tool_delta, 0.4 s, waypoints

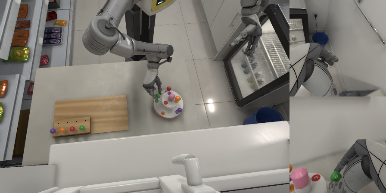R 90 820 321, 39 77 -51, -62 -19 -76, 11, tips 15 30 134, 17 67 135, 7 48 67, -11 47 60. L 464 610 470, -35 66 -67, -90 -44 4, 104, tips 9 10 133, 25 -112 135, 6 -113 135, -11 -113 131. Base. Camera 950, 2 93 36, 100 -2 0

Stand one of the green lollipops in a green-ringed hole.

R491499514501499500489t500514496i502488496m500500500r500499500 L500500500 B500500500
